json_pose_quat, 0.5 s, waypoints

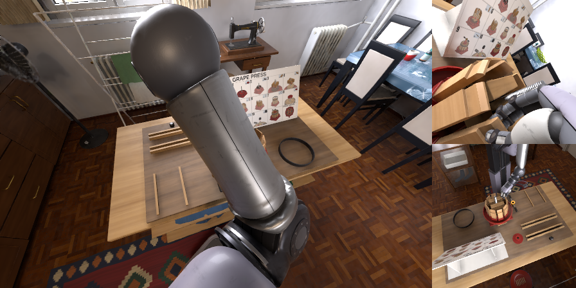R 312 -362 181, -12 -12 -99, -14 -98 14, 5, tips 13 31 104, 20 49 105, 6 49 105, -8 29 54. Base. Head -46 53. Camera 102 -55 685, 42 -43 -80, -72 -70 0
{"arm": {"position": [0.312, -0.362, 0.181], "rotation": [0.066, 0.994, -0.073, -0.055], "gripper": 0.005, "thumb": [0.013, 0.031, 0.104], "index": [0.020, 0.049, 0.105], "middle": [0.006, 0.049, 0.105], "ring": [-0.008, 0.029, 0.054]}, "base": [0.000, 0.000, 0.000], "head": [-0.798, 0.925]}

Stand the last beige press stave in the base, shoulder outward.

{"arm": {"position": [0.315, -0.365, 0.200], "rotation": [0.062, 0.995, -0.057, -0.056], "gripper": 0.018, "thumb": [0.013, 0.024, 0.105], "index": [0.020, 0.055, 0.105], "middle": [0.006, 0.054, 0.106], "ring": [-0.008, 0.030, 0.054]}}
